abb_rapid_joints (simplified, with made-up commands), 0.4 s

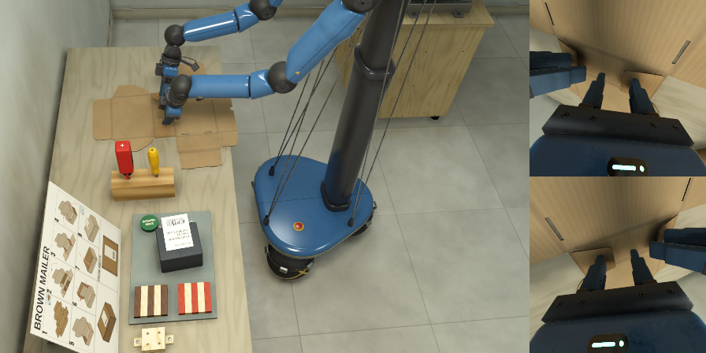R joints -9 22 61 21 -66 2, 615 -63 44, 25 36 -90, -7 93 36, 44. L joints -12 23 60 19 -64 8, 613 31 44, 26 -36 -90, 3 93 -36, 44. Torso joints 835. Base. Camera 608 1436 1463, -16 -60 -78, -98 17 7
T_ROB_R: MoveAbsJ [-8.6,22.4,61.0,20.6,-66.3,1.9], v10, fine, tool0;
T_ROB_R: g_MoveTo 44.4;
T_ROB_L: MoveAbsJ [-12.4,22.9,60.2,19.0,-64.2,7.8], v10, fine, tool0;
T_ROB_L: g_MoveTo 44.3;
Set_torso [835.1];
Set_base [0.0,0.0,0.0];

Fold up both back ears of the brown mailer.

T_ROB_R: MoveAbsJ [-7.4,18.5,70.3,19.7,-71.8,2.8], v100, fine, tool0;
T_ROB_L: MoveAbsJ [-11.4,18.7,70.0,18.1,-69.8,8.6], v100, fine, tool0;
Set_base [-0.7,0.0,0.0];
